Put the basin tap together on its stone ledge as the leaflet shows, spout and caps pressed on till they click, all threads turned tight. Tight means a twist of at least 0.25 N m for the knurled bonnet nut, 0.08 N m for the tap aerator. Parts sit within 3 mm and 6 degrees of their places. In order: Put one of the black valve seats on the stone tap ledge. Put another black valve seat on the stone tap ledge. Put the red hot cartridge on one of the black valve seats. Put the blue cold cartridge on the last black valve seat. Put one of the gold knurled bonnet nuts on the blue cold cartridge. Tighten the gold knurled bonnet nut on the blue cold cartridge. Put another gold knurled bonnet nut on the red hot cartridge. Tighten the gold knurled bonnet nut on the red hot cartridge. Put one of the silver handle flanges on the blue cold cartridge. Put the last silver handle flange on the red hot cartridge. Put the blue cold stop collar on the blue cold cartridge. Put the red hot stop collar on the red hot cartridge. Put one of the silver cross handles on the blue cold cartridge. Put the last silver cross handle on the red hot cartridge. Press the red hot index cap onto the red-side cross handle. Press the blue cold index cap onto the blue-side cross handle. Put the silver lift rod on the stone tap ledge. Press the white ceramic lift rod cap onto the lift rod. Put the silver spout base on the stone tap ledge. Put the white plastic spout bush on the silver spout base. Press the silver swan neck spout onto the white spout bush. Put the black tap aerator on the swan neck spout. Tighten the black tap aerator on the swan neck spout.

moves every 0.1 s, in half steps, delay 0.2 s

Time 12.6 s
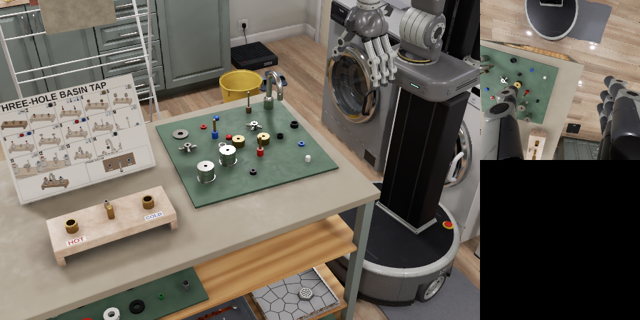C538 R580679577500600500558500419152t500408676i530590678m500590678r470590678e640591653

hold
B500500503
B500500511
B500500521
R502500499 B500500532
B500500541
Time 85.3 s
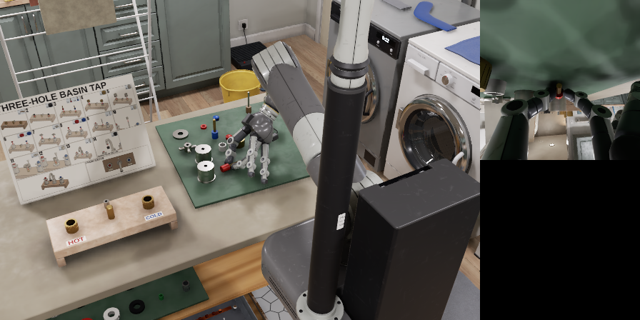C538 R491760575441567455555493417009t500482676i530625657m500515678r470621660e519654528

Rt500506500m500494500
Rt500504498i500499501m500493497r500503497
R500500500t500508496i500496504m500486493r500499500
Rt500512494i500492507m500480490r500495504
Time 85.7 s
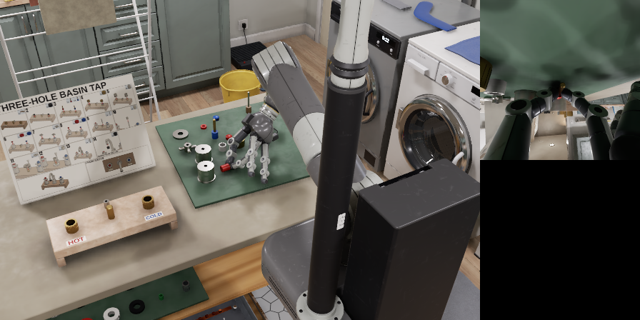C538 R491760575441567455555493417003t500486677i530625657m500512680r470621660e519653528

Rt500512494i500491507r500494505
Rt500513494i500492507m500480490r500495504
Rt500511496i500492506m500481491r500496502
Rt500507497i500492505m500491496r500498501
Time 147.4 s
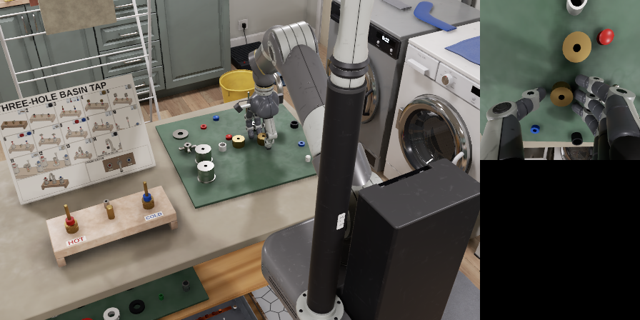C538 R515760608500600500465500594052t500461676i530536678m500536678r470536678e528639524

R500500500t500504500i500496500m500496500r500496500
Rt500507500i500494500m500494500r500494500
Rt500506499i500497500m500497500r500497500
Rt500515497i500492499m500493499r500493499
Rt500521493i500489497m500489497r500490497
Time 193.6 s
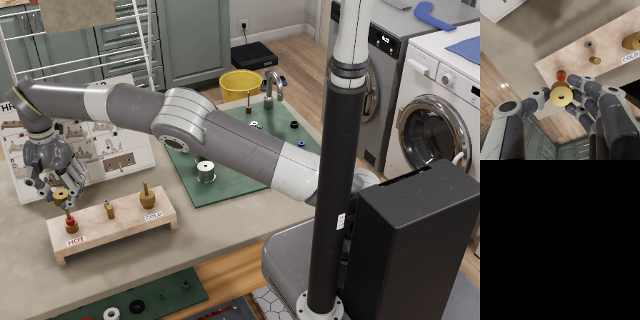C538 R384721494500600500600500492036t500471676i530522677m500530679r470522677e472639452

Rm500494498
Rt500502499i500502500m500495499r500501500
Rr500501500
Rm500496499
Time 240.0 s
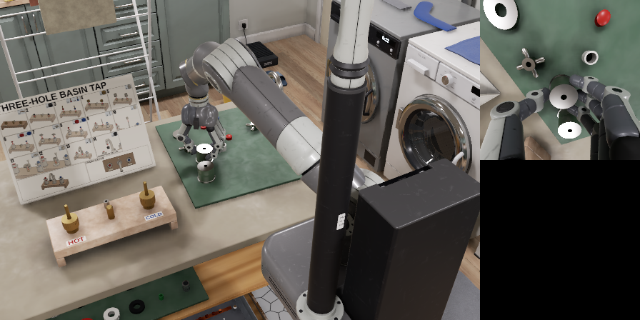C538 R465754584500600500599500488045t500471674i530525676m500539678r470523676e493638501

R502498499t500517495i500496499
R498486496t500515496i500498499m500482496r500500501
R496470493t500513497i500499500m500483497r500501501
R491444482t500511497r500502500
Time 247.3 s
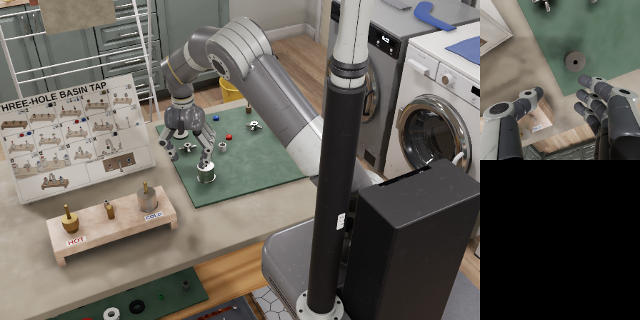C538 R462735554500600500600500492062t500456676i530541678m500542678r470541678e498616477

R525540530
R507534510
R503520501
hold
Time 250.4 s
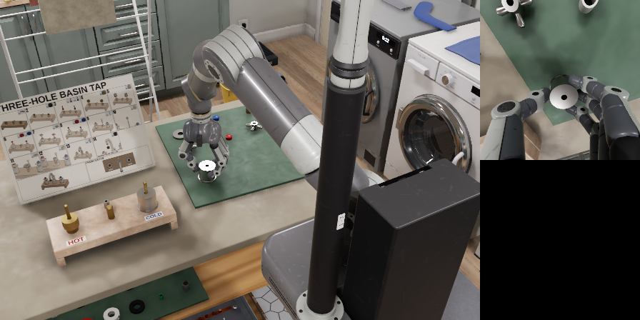C538 R469754562500600500600500492044t500471674i530523676m500539679r470521675e495625487

R488468490t500511497i500499500m500484497r500503501
R468452474500498500500t500509497i500500501m500485497r500503501
R445442457500496500500t500507498m500485497r500503501
R429438447500496500500t500506499i500501500m500486497
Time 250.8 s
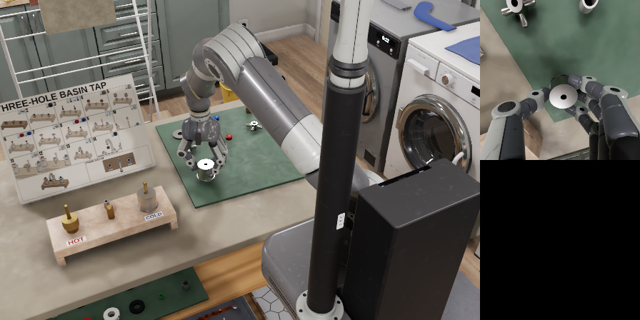C538 R467749560500600500600500492044t500471675i530523676m500539679r470522676e495622483

R427442444500496500500t500505499
R426444442500496500500m500485497r500502500
R424444443500494500500i500501500m500484497
R426444442499494498500
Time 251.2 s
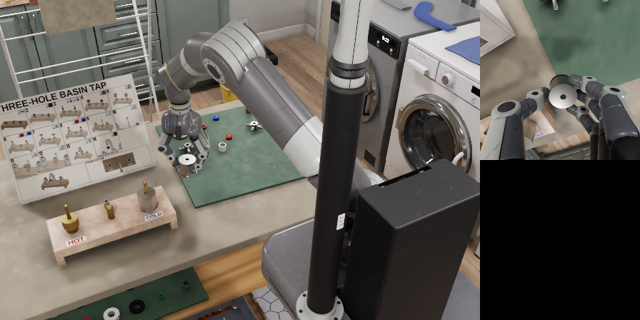C538 R454738550499600500600501494045t500470675i530524677m500538679r470524676e495618475

R426444442499496498500m500485497
R425442445500496500500t500508498r500499500
R425444445498496501500
R423452441498496501500t500510498i500499500m500485497r500498500
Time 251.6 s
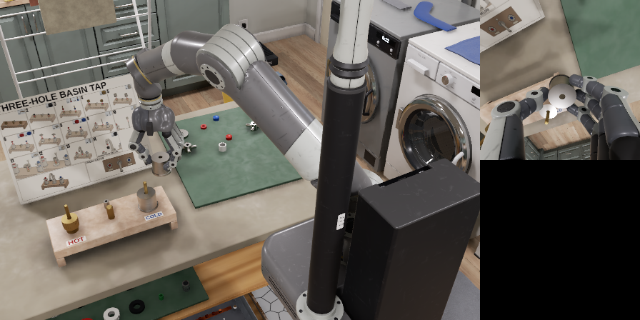C538 R435724535500600500600500498045t500468676i530525677m500537679r470525676e493616464

R422464437500494500500
R418476435500494500500
R415484434500496500500t500508498m500487497
R413488433498496501500t500507498r500501500
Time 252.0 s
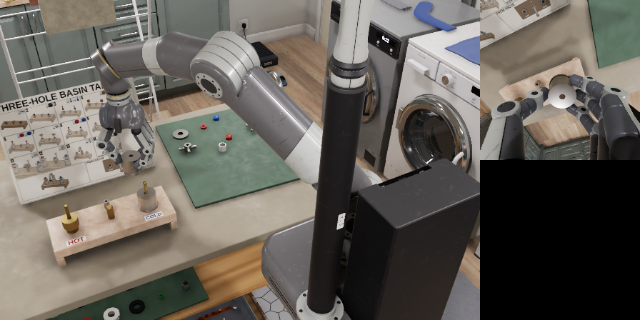C538 R418714521500600500600500502045t500469676i530524677m500537679r470523676e489618459

R413488435498494501500t500506499i500501501m500488498
R416488436500494500500t500505499r500502501
R418490435501496502500i500501500m500489498
R426498442501496502500
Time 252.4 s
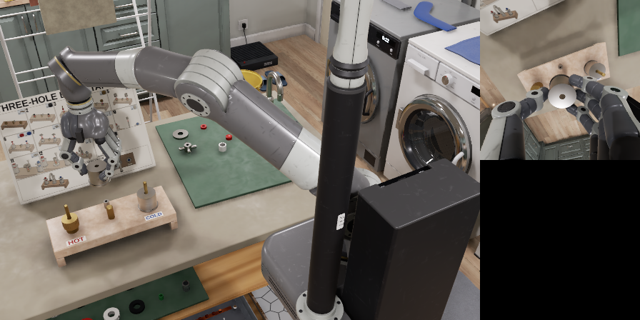C538 R399712507501600500600499506045t500468676i530525677m500537679r470524676e481627455

R442508454498496501500t500504499i500501500r500501500
R464520474m500490498
R485528490
R496518497m500488497
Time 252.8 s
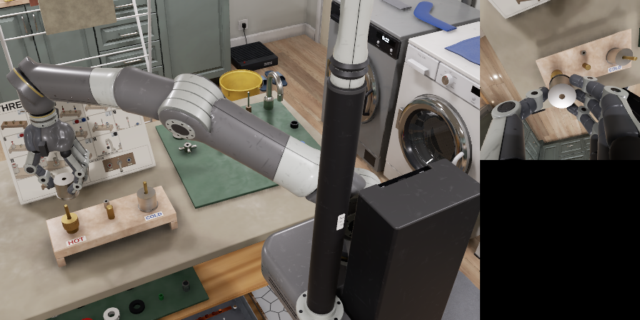C538 R385712495501600500600499509045t500468676i530526677m500537679r470525677e475635454

R502504499t500506498
hold
Rt500508498i500499500m500488498r500499500
Rt500509498
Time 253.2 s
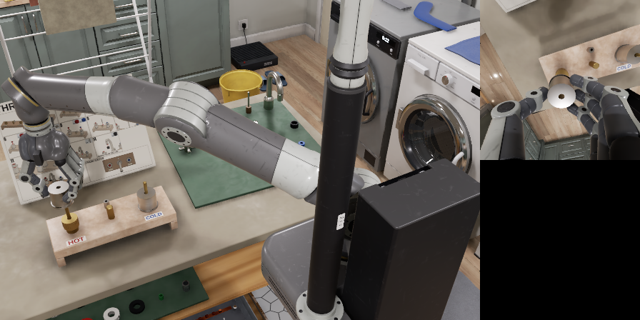C538 R383716494500600500600500509045t500467676i530526677m500536679r470526677e473637454

Rt500510497i500498499m500487497r500498499
hold
Rt500509498m500488498r500499500
hold
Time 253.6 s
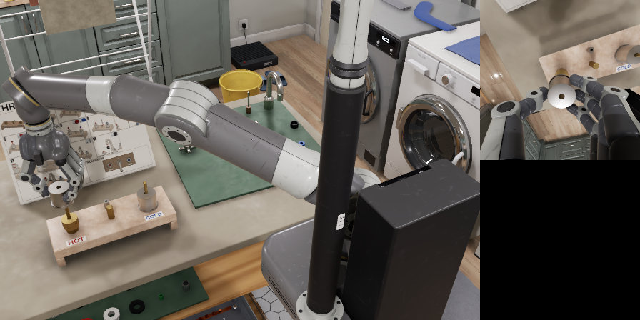C538 R383716494500600500600500509045t500468676i530525677m500536679r470525677e473637454

Rt500508498m500486497
R501500502
R503512501504500498500t500506498i500501500m500488497
R504526503r500501500
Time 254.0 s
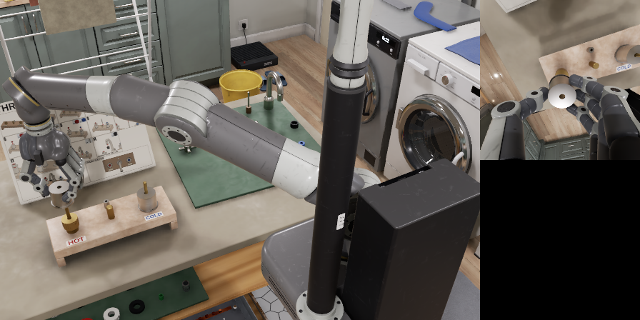C538 R383716494500600500600500509045t500468676i530524677m500537679r470524677e473637454

R503542501504498498500t500506499i500501501
R501552502m500487497
R500546500500500500500t500509498i500499500m500486497r500499500
R502534499
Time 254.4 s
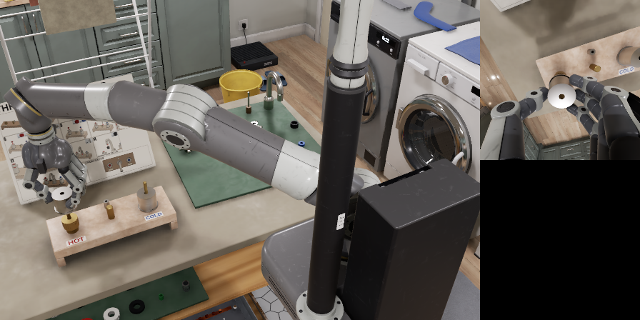C538 R384725494502600502600498510045t500467676i530525677m500536679r470525677e472640453

R502526499m500487497
R502526499t500508498m500489498
R500538500i500501500r500501500
R500548500t500507498
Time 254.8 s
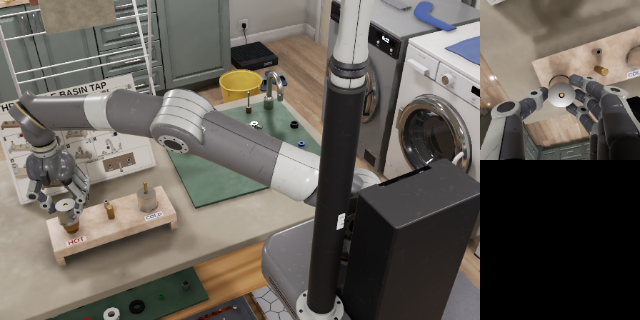C538 R384732494502600502600498509045t500467676i530524677m500536679r470524677e471642453

R501540502
R500524500m500488497
R502510499m500487497
R502504499
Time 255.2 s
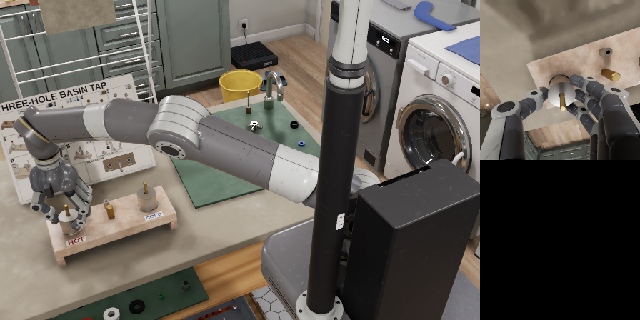C538 R384740494501600502600498509045t500467676i530525677m500536679r470525677e469645453

Rt500509498i500499500r500499500
Rt500510498
Ri500498500m500487498
Ri500499500
Rt500507498m500491498
Rt500502499m500497499
Rt500499500i500502500m500501500r500501500
Rt500498500i500503500m500502500r500503500
Rt500497500i500505500m500503500r500504500
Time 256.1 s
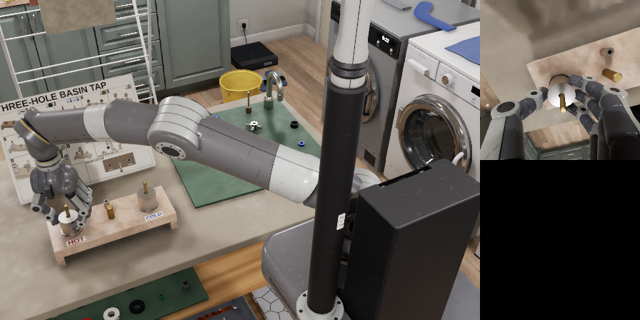C538 R384741494501600502600498509046t500467676i530524677m500536679r470524677e469645453

Rt500496500i500505500m500504500r500505500
R501500502m500502500
Rt500498500i500505501m500499500r500506501
Ri500505501m500496500r500505501
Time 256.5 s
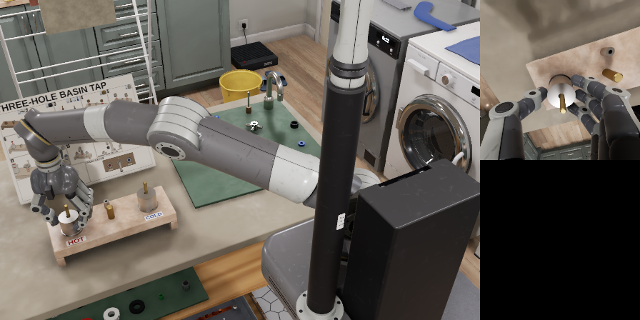C538 R384741494501600502600498509053t500463676i530529677m500540679r470528677e469645453

Rr500505501
Rm500497499
hold
Ri500501500
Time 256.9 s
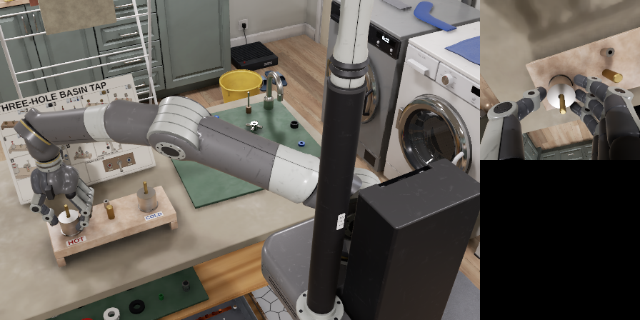C538 R384741494501600502600498509051t500462676i530534678m500537678r470534678e469645453

R500496500m500498500
R500486500
R500470500
R500446500
R500432500m500497500
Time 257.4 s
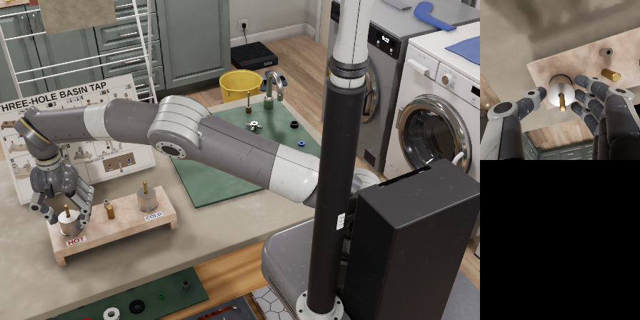C538 R384738494501600502600498509051t500462676i530535678m500536678r470535678e470644453

R502440499m500499500
R502462499
R500482500m500501500
hold
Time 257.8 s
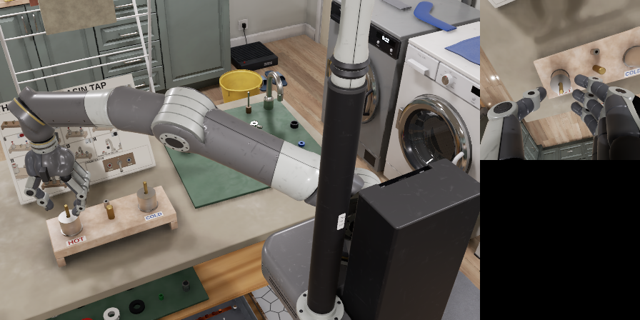C538 R384726494501600502600499509049t500462676i530535678m500534678r470535678e472640453

hold
hold
Ri500501500m500501500r500501500
Rt500492503i500512502m500508502r500513502
Rt500474505i500537503m500526504r500537503
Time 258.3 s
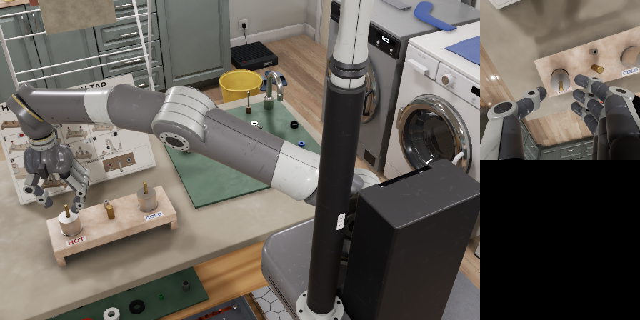C538 R384725494501600502600498509049t500462676i530535678m500535678r470535678e472640453

Rt500457503i500571490m500543502r500571490
Rt500454497i500567483m500544498r500567483
Rt500468495i500550478m500531495r500550478
Rm500515496r500522486
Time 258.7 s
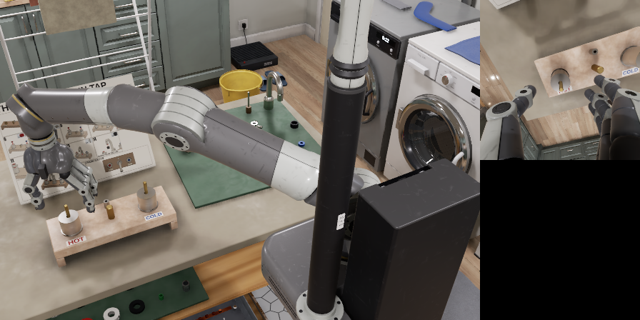C538 R384725494501600502600498509126t500426681i530599674m500575682r470599674e472640453

Rt500492497i500512491r500512491
hold
Rt500501499i500503497m500496500
R507498505t500511499m500488500
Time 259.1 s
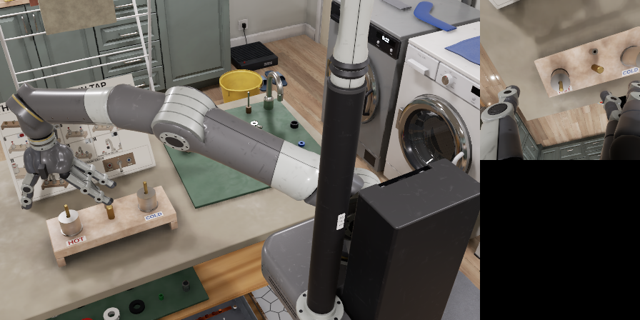C538 R384725494501600502600498509152t500409676i530623658m500590678r470621660e472640453

R517498511t500511500m500488500
R531494520t500510500m500489500
R545492528t500508500m500489500
R557490535t500507500m500489500
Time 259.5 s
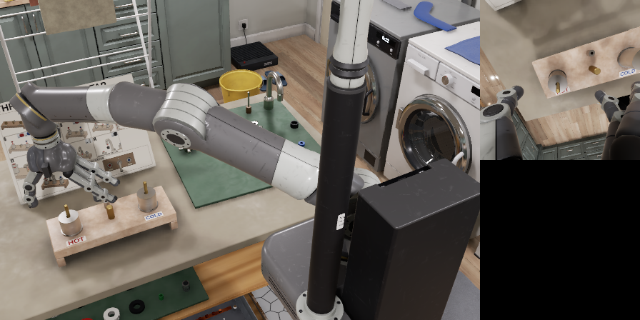C538 R387725497501600502600499509133t500420676i530625657m500576678r470623659e474636453

R564490541t500506500m500489500
R565490542t500507500m500489500
R566490544t500507499m500489500
R566490544t500508499m500489500
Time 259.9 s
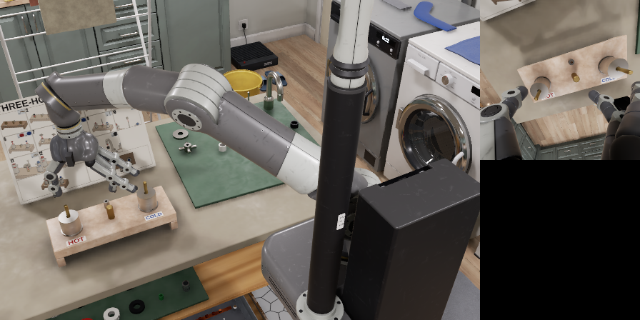C538 R401723505501600502600499509112t500428677i530625657m500563678r470623659e481627454

R566492544t500508500m500488500
R566498544t500509500m500488497
R565502542t500509500m500488491
R565508542t500510500m500488486
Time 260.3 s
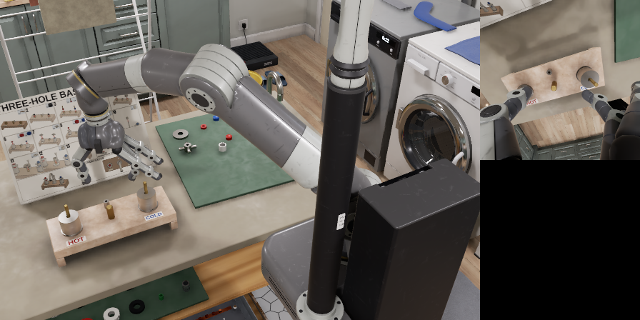C538 R415722515501600502600499509088t500437676i530625657m500548678r470623659e488619457

R564512541t500509499m500489485
R564514543t500509500m500490491
R564514543t500511493m500490495
R565516542t500512489m500491499
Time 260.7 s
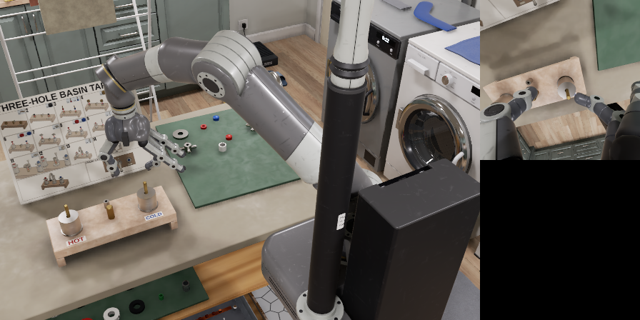C538 R429724525501600502600499509062t500447676i530625657m500533661r470623659e493615460

R565514542498500501500t500512485
R565514542t500512487
R565514542t500510492
R565514542t500507497
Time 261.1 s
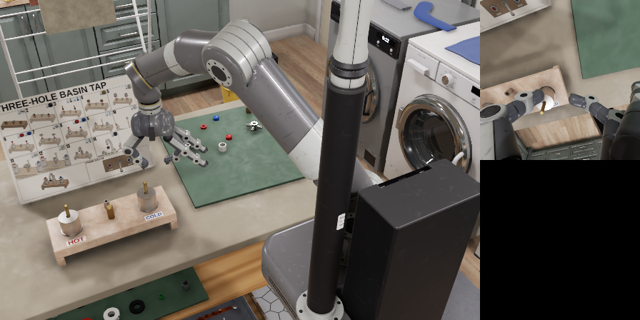C538 R444727534500600501600500509038t500463661i530625657m500524660r470623659e498612465

R565516542t500505500
R565516542t500505501
R563514541t500504500m500499499
R564514541t500505499i500497503m500495498r500500499
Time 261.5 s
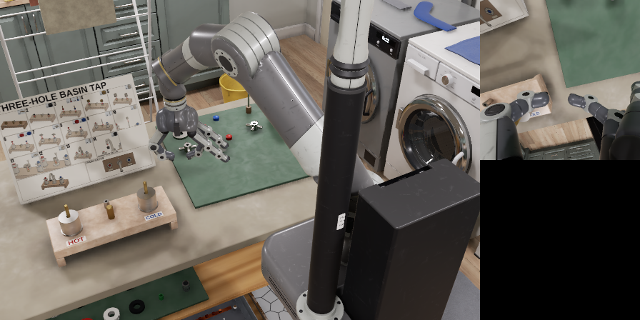C538 R456731543500600501600499509030t500470658i530625657m500524660r470623659e501611469

R565514542t500500499i500500501m500498499r500502498
R565514542t500502499i500496503m500495499r500500499
R565516542t500500501i500501499m500502501r500503497
R565516542i500502498m500503501r500505496
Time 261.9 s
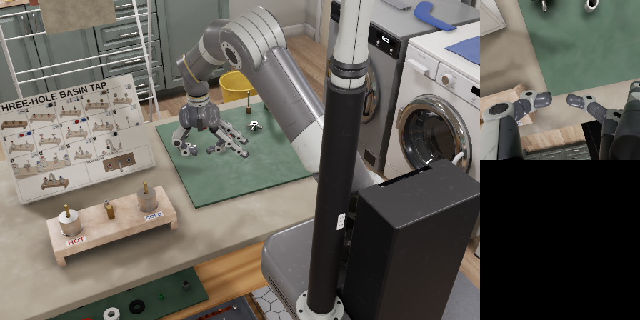C538 R472734553501600501600499509024t500474657i530623658m500521659r470620661e505611477

R565514542i500505496r500505496
R565514542i500505496r500505496
R563514541i500502498r500503497
R564514543
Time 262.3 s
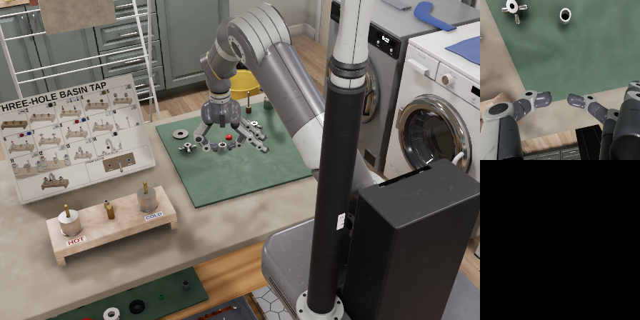C538 R487738563501600501600499509026t500474658i530624658m500523660r470623658e508613484

R565516542i500501499r500502498
R565516542i500503497r500504496
R565514542
R564514541
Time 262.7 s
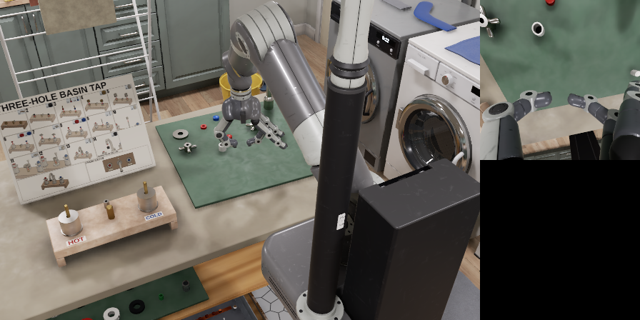C538 R501741573501600501600499509026t500474658i530622659m500523660r470622660e512615492

R564516541
R564514543
R564514543500500500500
R565514542
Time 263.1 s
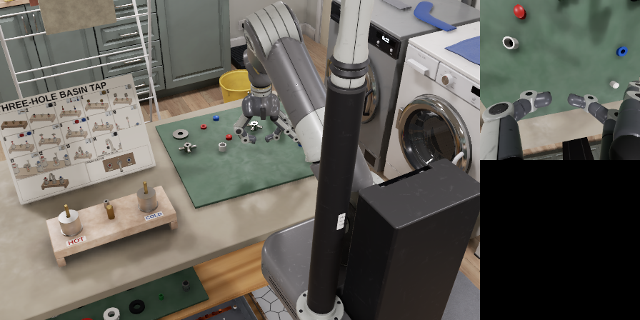C538 R515744582501600500600499509026t500474658i530622659m500523660r470622659e516619501

R565516542
R564516541
R564514541
R565514542501502502500
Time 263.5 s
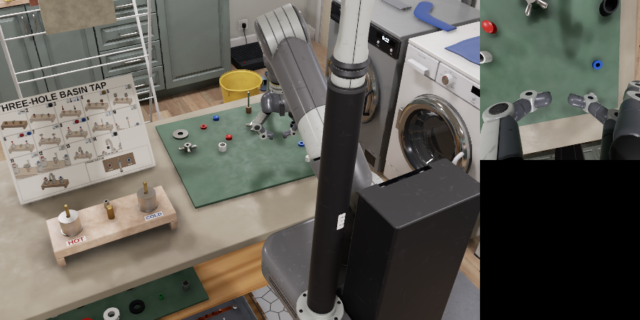C538 R530748592500600500600500510026t500474658i530622659m500523660r470622659e522624510

R564516541
R555518536500500500500
R543518529
R525512516
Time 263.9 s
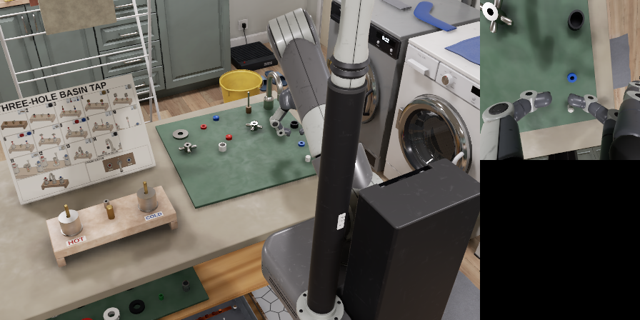C538 R543751601500600500600500509026t500474658i530622659m500523660r470622659e528630518

R509504504
hold
hold
R505506504
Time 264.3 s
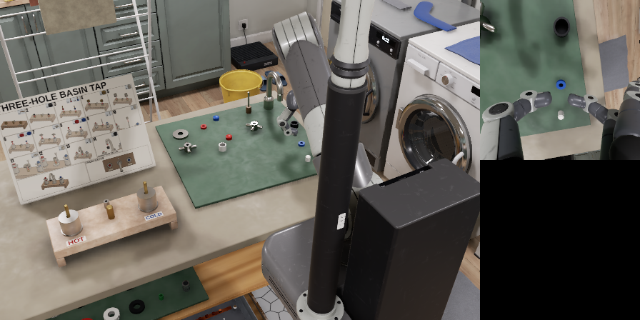C538 R546753603500600500600500509026t500474658i530622659m500523660r470622659e530632521

R510510506
R507508505
hold
hold
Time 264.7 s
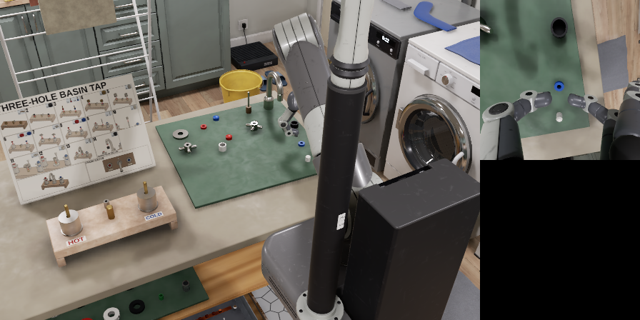C538 R548755604500600500600500509026t500474658i530622659m500523660r470622659e530633521

hold
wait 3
R500508500
R500520500
R500530500
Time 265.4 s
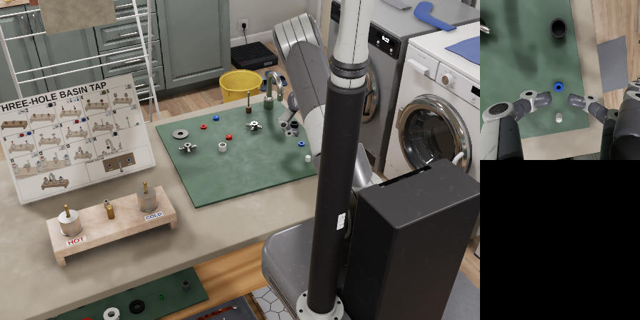C538 R548755604500600500600500509026t500474658i530622659m500523660r470622659e530634522

R499534498
R499528498
R500520500
R500510500
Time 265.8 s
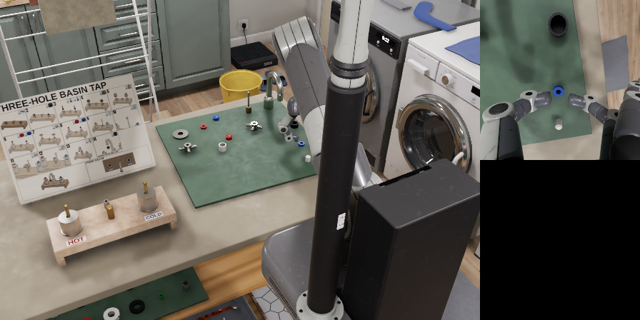C538 R547761604500600500600500509026t500474658i530622659m500523660r470622659e530637524

hold
R500500500
Rt500505499i500502498m500496500r500503497
R500500500
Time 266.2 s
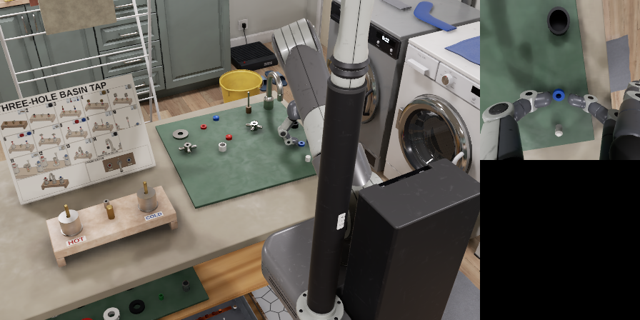C538 R547763604500600500600500509026t500474658i530622659m500523660r470622659e530638525

Rm500495500
Rt500503500i500503497m500495500r500503497
Rt500503500m500495500
Rt500503500m500495500
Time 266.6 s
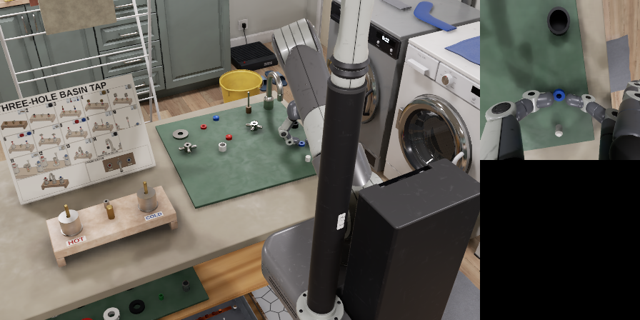C538 R547763604500600500600500509017t500478658i530621660m500518660r470621660e530638525

Rt500499500m500499500
Rt500503498i500502498m500494497r500502498
Rt500507496i500499501m500488493r500499501
Rt500510494i500495504m500484490r500495504
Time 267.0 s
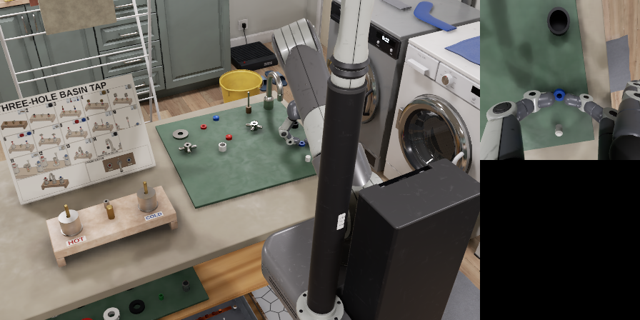C538 R547763604500600500600500509014t500479658i530620661m500516660r470620661e530638524

Ri500493506r500493505
Rt500511494i500492506m500482490r500492506
Ri500493505r500492505
Rr500492505
